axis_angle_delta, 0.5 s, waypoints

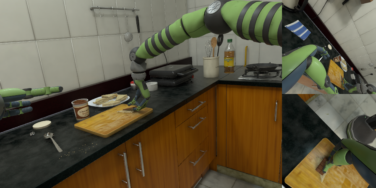R 850 -382 45, 65 15 -74, -73 -16 -67, 7, tips 17 25 147, 15 60 144, 6 34 78. L 714 83 234, 21 -96 -19, -90 -26 35, 118, tips 15 27 141, 23 -110 144, 6 -110 144. Camera 181 297 354, 64 -72 -26, -76 -64 -10

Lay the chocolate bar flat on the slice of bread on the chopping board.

right position: -4.0 -0.9 2.0; rotation: 0.21 -0.98 -0.01 6.0; gripper: 1.8; thumb: -0.1 -1.0 -0.1; index: 0.0 0.7 0.0; middle: 0.0 0.0 0.4
left position: 0.0 0.0 0.0; rotation: -0.29 -0.84 0.46 0.1
